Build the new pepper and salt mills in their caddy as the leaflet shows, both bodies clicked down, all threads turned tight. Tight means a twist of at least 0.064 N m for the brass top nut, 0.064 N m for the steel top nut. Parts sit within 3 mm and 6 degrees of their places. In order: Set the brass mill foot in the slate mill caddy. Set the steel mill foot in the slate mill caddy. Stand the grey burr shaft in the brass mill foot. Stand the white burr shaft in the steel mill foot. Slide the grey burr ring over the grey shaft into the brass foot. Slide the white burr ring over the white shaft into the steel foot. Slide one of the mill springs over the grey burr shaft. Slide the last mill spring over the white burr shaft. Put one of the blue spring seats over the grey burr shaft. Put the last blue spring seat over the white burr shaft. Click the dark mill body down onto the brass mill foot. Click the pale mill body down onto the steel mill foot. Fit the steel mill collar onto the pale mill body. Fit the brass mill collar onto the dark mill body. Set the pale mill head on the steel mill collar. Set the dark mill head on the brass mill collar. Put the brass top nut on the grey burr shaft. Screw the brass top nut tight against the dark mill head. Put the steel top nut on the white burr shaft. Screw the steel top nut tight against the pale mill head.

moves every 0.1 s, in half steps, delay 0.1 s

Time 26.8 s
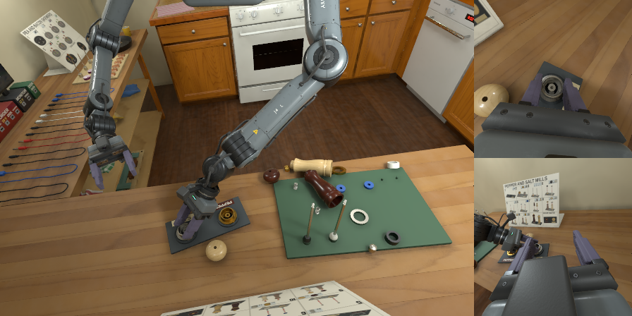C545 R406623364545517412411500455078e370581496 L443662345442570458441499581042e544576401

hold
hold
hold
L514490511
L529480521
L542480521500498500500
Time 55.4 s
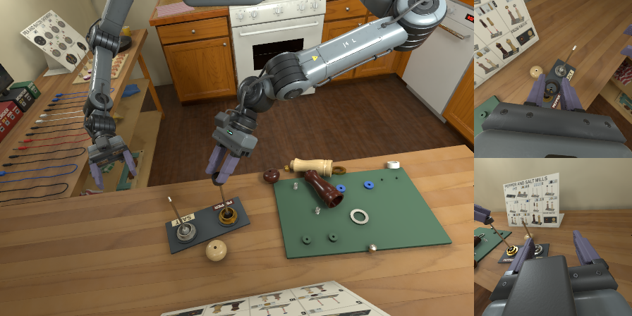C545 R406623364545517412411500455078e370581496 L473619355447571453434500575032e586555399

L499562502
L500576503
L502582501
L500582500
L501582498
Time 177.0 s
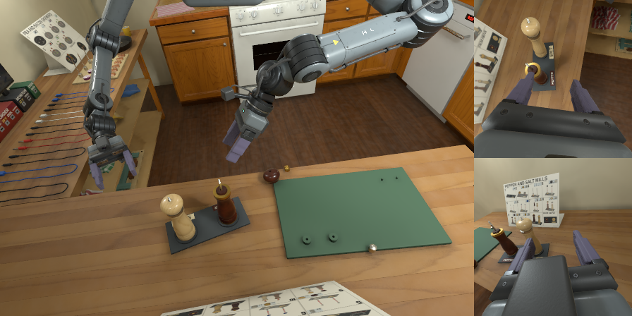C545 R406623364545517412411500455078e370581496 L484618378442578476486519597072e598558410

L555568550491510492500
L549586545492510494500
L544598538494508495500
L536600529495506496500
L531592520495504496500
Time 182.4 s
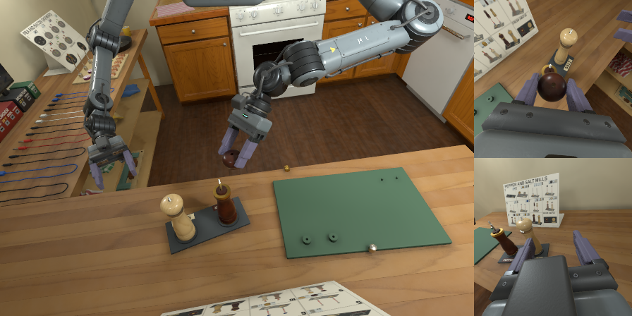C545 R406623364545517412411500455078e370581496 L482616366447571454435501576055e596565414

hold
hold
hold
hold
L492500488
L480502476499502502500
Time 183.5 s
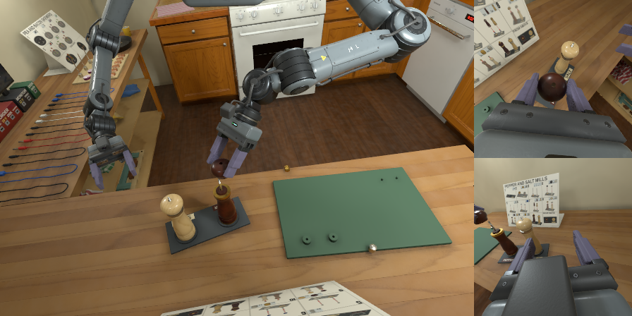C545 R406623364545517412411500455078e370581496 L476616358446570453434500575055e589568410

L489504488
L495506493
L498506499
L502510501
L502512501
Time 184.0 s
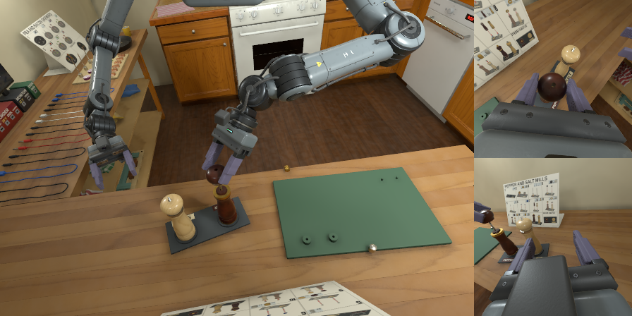C545 R406623364545517412411500455078e370581496 L473617355446569453434500575055e586569409

L500514500
L500516500
L500518500
L500516500
L500510500
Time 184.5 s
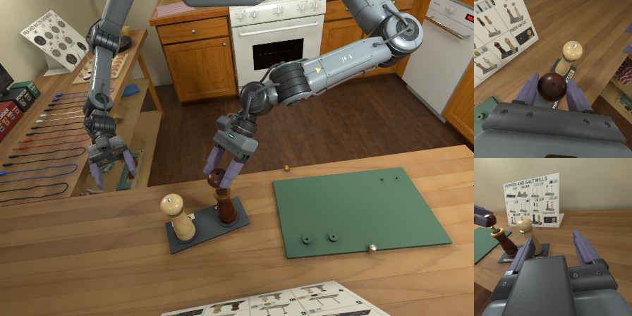C545 R406623364545517412411500455078e370581496 L473622355446570453434500575055e586571410

hold
hold
hold
L500502500
L500506500
L500508500
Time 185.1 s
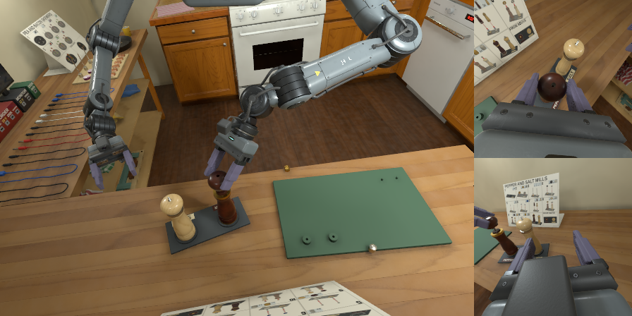C545 R406623364545517412411500455078e370581496 L473624355446570453434500575055e586571410

L500510500
L500510500
L499510502
L500510500
L500510500
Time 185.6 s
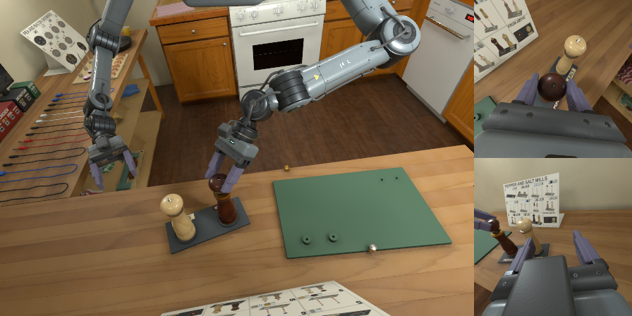C545 R406623364545517412411500455078e370581496 L473626355446570453434500575055e586572411

L500510500
L500510500
L501508498
L501508498
L500508500
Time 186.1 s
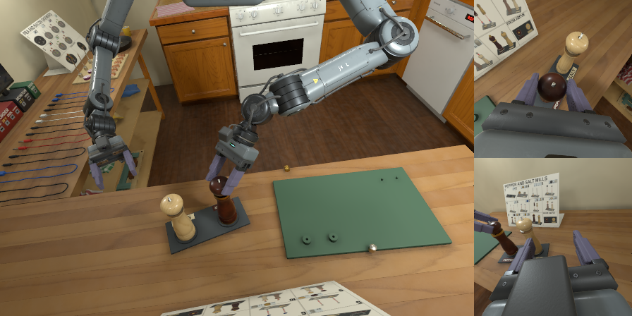C545 R406623364545517412411500455078e370581496 L473629355446570453434500575055e585573411

hold
hold
L500502500500500500512
hold
L500500500
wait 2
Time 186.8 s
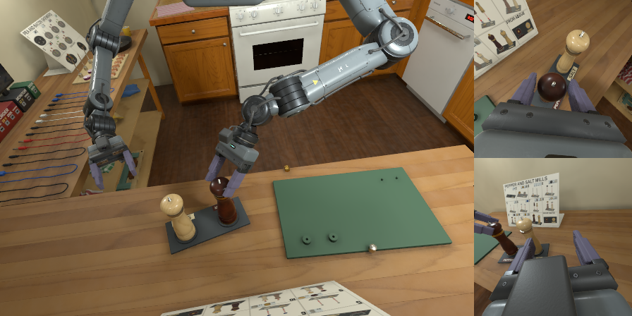C545 R406623364545517412411500455078e370581496 L473630355446570453434500575067e585573412

hold
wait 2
R520502501500498500500 L512490510
R544506502498494499500 L525482523
R577510506497490497500 L534484528501498498500
R601514509497486497500 L536492529504494495467
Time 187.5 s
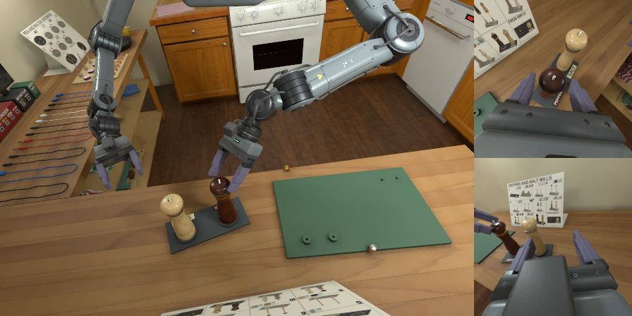C545 R413624364548516414412500452078e371582495 L477627359446570452434500575067e588571413

R616514509496484499500 L543504532509486489500
R626516509495482496500 L551520539515478484500
R628516511495482496500 L553530540517474483500
R625516508495484496500 L551534539519474482500
R617512502497484497500 L549534537521474484500
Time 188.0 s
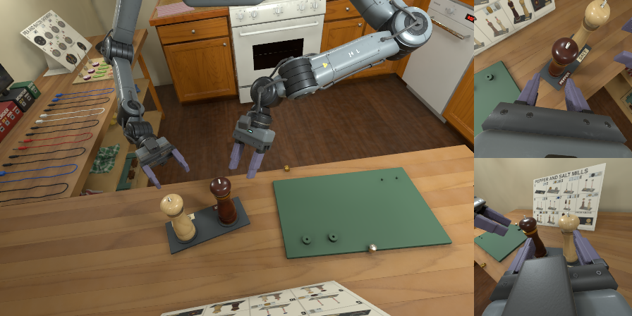C545 R450629367562511422422500438078e384591488 L491632370466582454420501560036e593570416

R606510496497486497500 L549534537521474484500
R577506490498490499500 L548534539523472485500
R547506489 L548534539523472485500
R519502492500498500500 L547534541523474488500e475512493
L547534541524474489500e484494479
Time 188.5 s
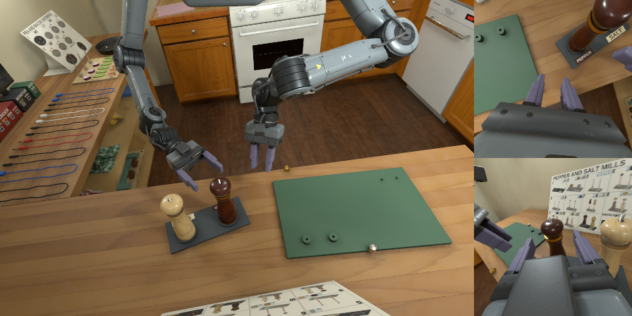C545 R468630365568509427427500432078e393594481 L504640379486593465409502540034e588575417

R500500500 L547534541526472490500e490484471
L545534539526472490500e494478472
L547534541525474492500e503474477
L546536542525474494500e509474482
L546542542525474494500e513476487
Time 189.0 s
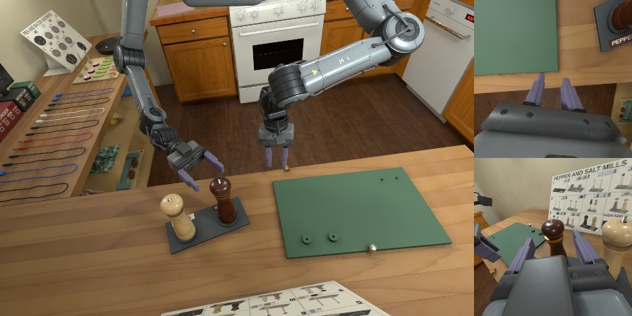C545 R468630364568509427427500431078e393594481 L518651392502599488401503514034e588569410

L541546538524476496500e510478490
L528544525517482498500e508484493
L516536515510490500500e503496500
L506520505
L502506501
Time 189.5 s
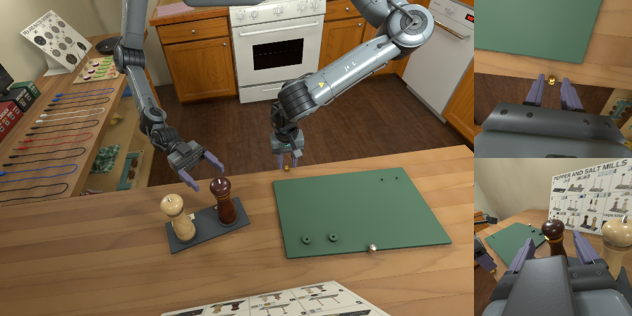C545 R468630365568509427427500431078e393594481 L525661398504600502400504501034e590566409

L500500500500500500500
hold
hold
R510500488 L502516501503500500500
R523502475 L503532503506500499500
R535500464 L503536500506500499500
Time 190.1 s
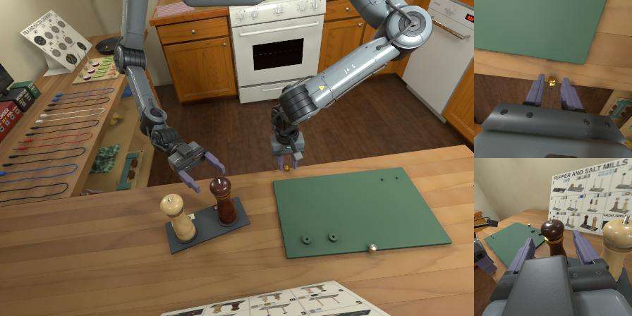C545 R469630363568509427427500431078e394594480 L525663398504600504400504501034e590567409

R537500461 L500530500503500500466
R529500467 L500518500
R519500479
R510500490
hold
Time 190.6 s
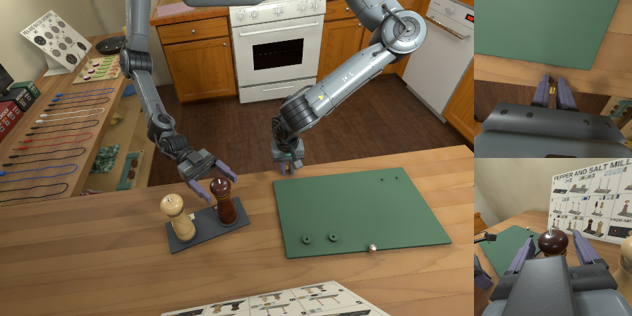C545 R477631355568509428427500431078e402594471 L525669398505600505400505501017e588569410

hold
R500498500500500500460
R500500500500500500460
R500500500500500500460
hold
R500500500500500500460
R500500500500500500460
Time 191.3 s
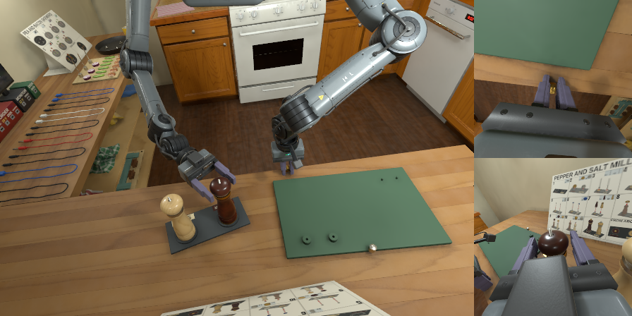C545 R477630354568509427427500431055e402594471 L525669398505600505400505501017e588569410

R500500500500500500490
R500500500500500500490
R500500500500500500490
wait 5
L500480500
L498458499499502502500
L491446492496506512500
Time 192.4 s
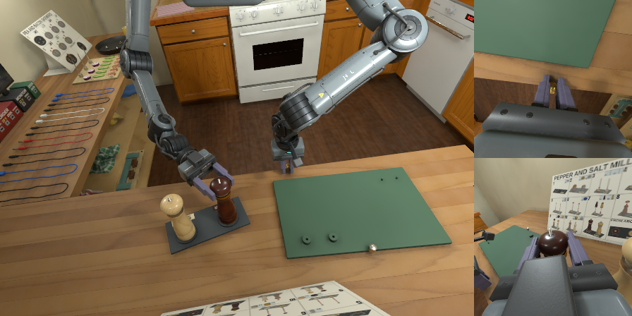C545 R477630355568509428427500431055e402594471 L525666398504600505400504501017e588568410

L479444485492512522500
L467448474488518531500
L457452468483524540500
L454452465475526541500
L453452459464524538500
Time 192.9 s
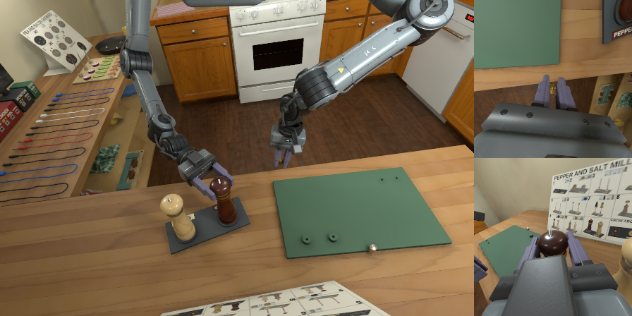C545 R477630354568509428427500431055e402594471 L517651392478597495404479518017e599560413

L453454459458522536500
L455454461456520532500
L456454462455518530500
L456454462452516531500
L461452463452514531500
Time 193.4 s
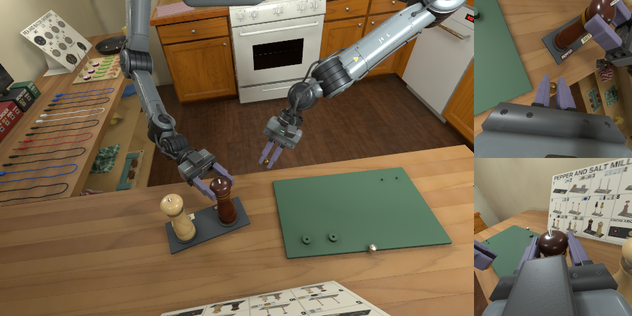C545 R477630354568509428427500431055e402594471 L504638381446578467420464548017e610554421

L461452463454512532500
L461452463451510532500
L462450464449506528500
L465452467447502521500
L467454468445498517500
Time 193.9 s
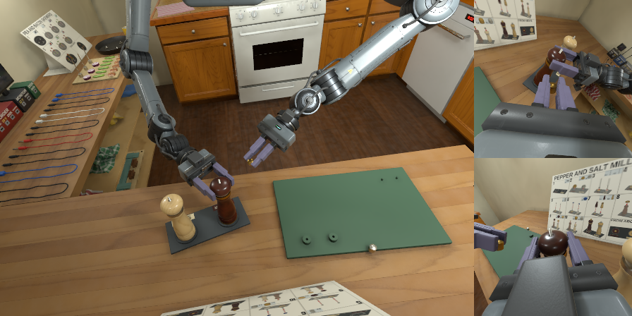C545 R477630354568509427427500431055e402594471 L493624371426539446434472570017e610559426

L471460472446496513500e465552502
Re494498498 L476468476451496509500
L482480481462498505500
L488494490476498504500
R500502500 L495500496489498501500
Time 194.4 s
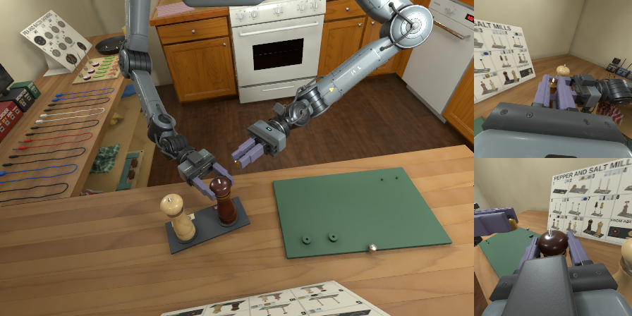C545 R477630354568509427427500431055e402594470 L487616364425504434434499575017e600573427

L498500499
hold
hold
hold
L486500489
L471500479
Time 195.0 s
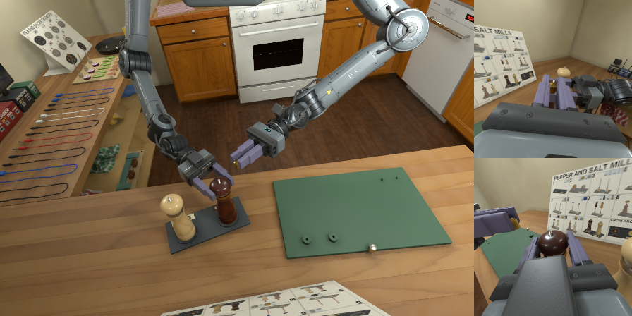C545 R477630354568509427427500431055e402594470 L486616364425504434434500575017e600573428

L459500472501500498500
L455502469
L459502472501500498500
L468502479
L483502489501500498500
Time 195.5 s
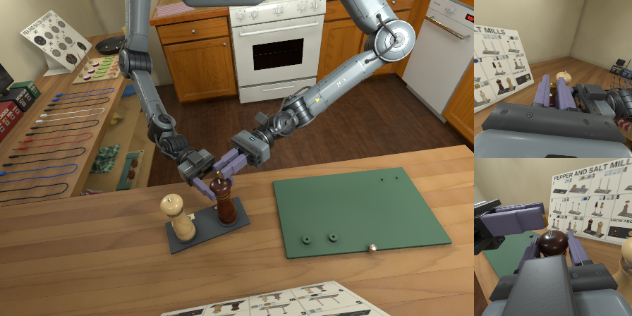C545 R477630354568509428427500431055e402594470 L475616356425505434434500575017e591578423

L495500496
hold
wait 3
L500502500
hold
L499504502
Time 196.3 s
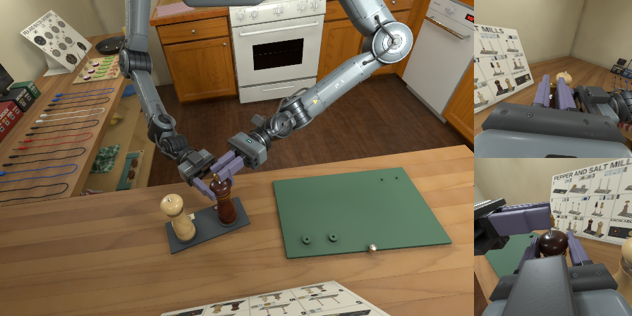C545 R477630354568509428427500431055e402594470 L474617356425506434434500575017e590579422

L500508500
L500512500
L499514502
L499516502
L502518501
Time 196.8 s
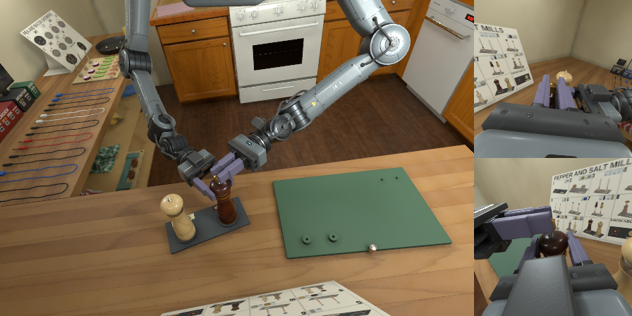C545 R477630354568509428427500431055e402594470 L474618355425504434434500575017e589580423

hold
hold
hold
L503508505
L503502505
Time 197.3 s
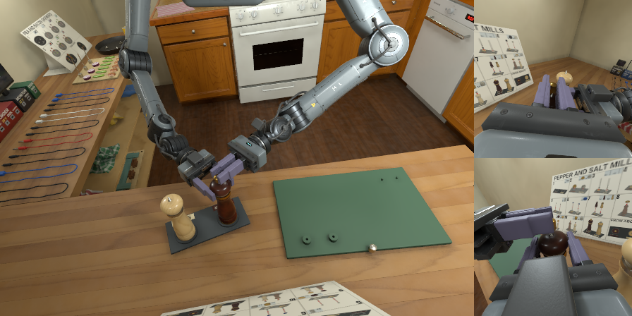C545 R477630354568509428427500431055e402594470 L474618355425504434434500575017e588580423

L503496503
L498490499
L500494500
hold
hold
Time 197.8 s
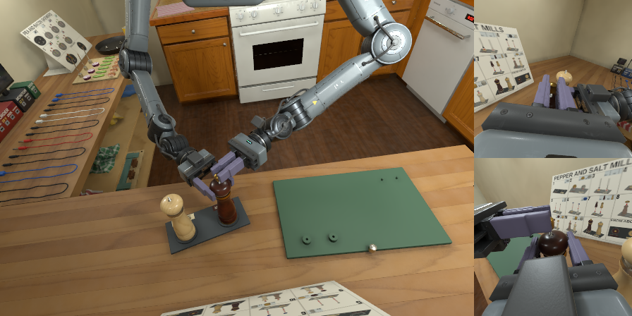C545 R477630354568509428427500431055e402594470 L474618356425506434434500575017e589579423

hold
L498500499495500506500
L499498502490500512500
L500500503489500514500
L502500501490500512500
L500500500494500508500
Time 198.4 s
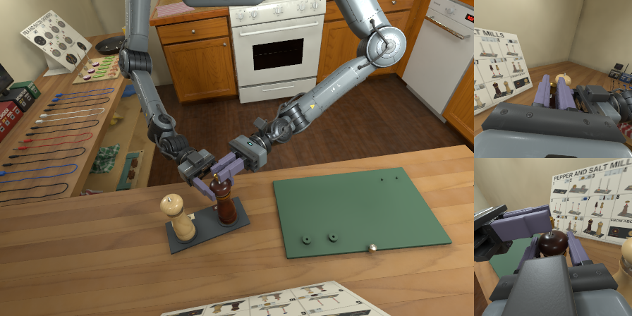C545 R477630354568509428427500431055e402594470 L474618356425496434434500575017e587582424

L500500500
hold
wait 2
L500502500
L500504500
hold
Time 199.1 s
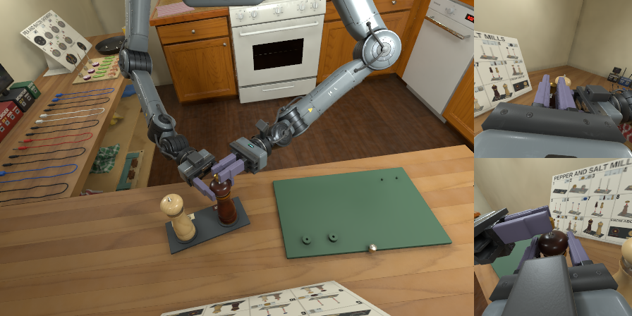C545 R477630354568509428427500431055e402594470 L474618356425492434434500575017e585583425

L500502500
L500504500
hold
L499504502
hold
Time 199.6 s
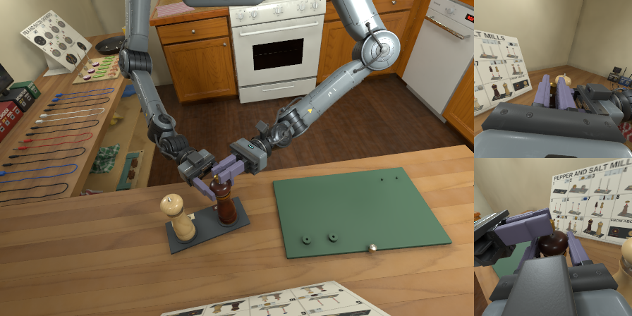C545 R477630354568509428427500431055e402594470 L474619356425492434434500575017e585584425

L500504500
L500504500
L500506500
hold
hold
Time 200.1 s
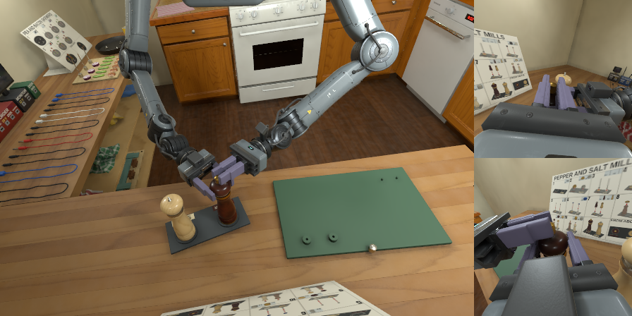C545 R477630354568509427427500431055e402594470 L474620356425492434434500575017e584584426

hold
L500500500500500500513
hold
hold
hold
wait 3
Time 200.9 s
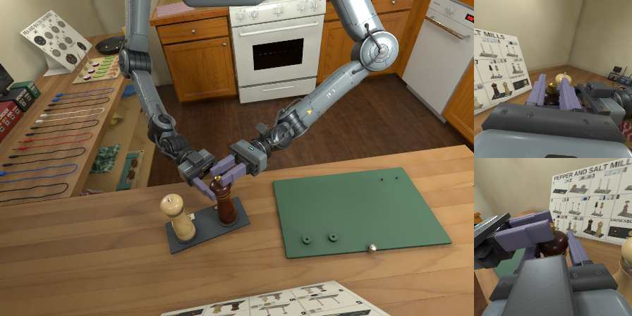C545 R477630354568509427427500431055e402594470 L474620356425492434434500575030e584584426

hold
L500484500
L500468500501500498500
L498466496510500488500
L495476496522500476500
L494486495535500464500
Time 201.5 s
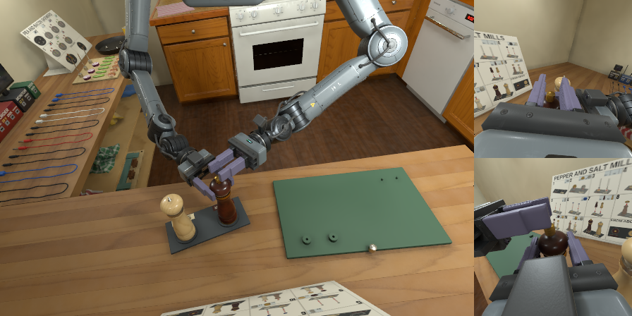C545 R477630354568508427427500431055e402594470 L473614356425501434434500575030e588581424

L493498497543502453500
L497500497542500451500
L500504500538496456500e495444439
L500506503537496461500e475440426
L503504497536492462500e458442422
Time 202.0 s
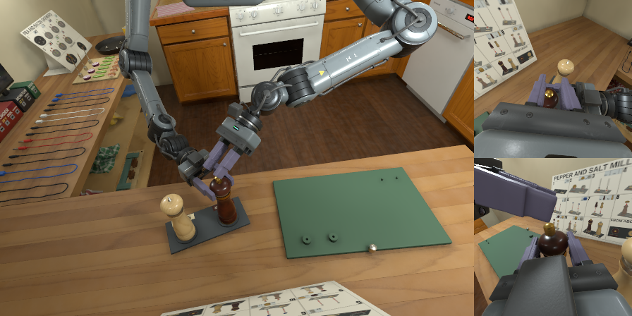C545 R477630354568509427427500431055e402594470 L472614355439557445432499574030e591563407

L504506498537490463500e435448422
L503506500536488465500e416448422
L504506501540482463500e393440419
L503504503550472461500e366432420
L505500504554456462503e359418433
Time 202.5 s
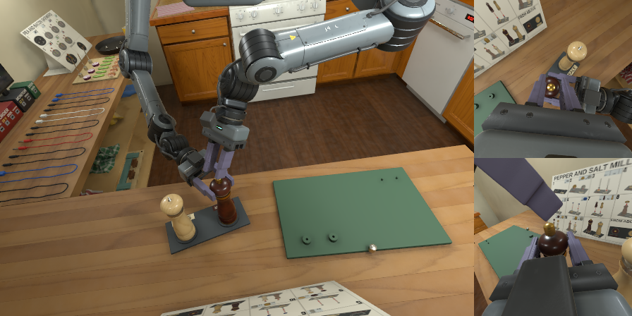C545 R477630354568509427427500431055e402594470 L473615355471589465421499561030e567547386

L507498508548440472500e376416454
L505498507538426482500e403424473
L503500505525418492500e427436485
L500498503513416497500e448440491
L503500503508416499500e455444495
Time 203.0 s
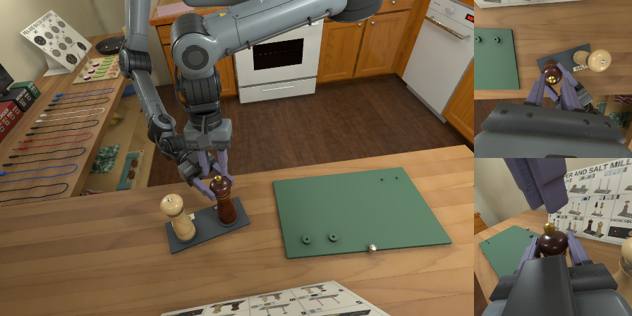C545 R477630354568509428427500431055e402594470 L475614356500599486400500497033e543527379

L503498503507414501500e463448498
Re498498499 L502496504506414502500e468452502
L500498503503416503500e472458503
L500498503503416503500e473460504
L500496503505414504500e485478503
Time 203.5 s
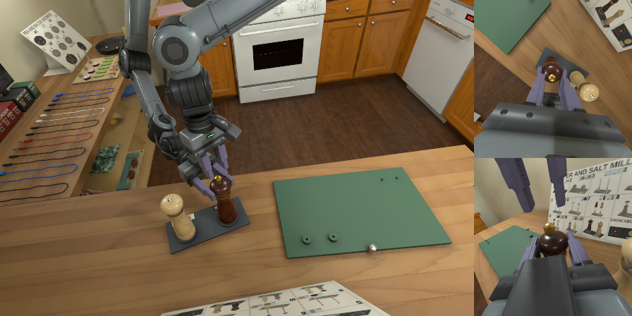C545 R477630354568508427427500431055e401594470 L475613356507600494434500425033e535514379

L499496502503414505500e500498500
L500498503502416504500e503500500
L500498503501416506500
L499498502501416506500e511500499
L499500502501416506500
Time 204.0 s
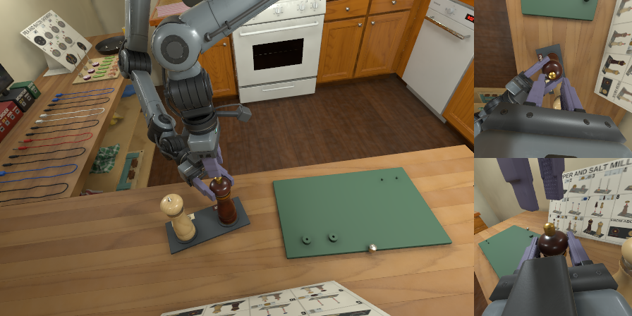C545 R477630354568508428427500431055e401594470 L475613357504600500501500400033e535514379

L497500500499420504500e515508497
L499506502499428504500
L498510499497444503500
L500518500499464502500
L500514500499480502500
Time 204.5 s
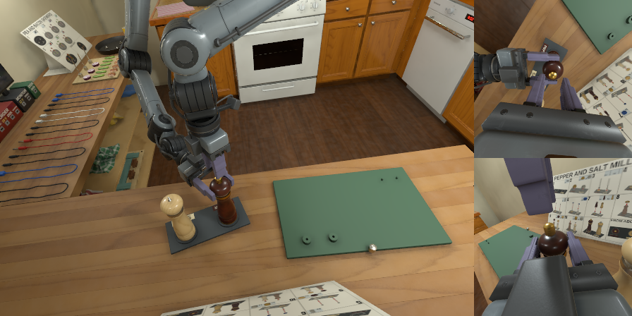C545 R477630354568508428427500431055e402593470 L475614357500600500561500421033e539517379

L500508500500492500500
L500502500
hold
hold
hold
L500518500
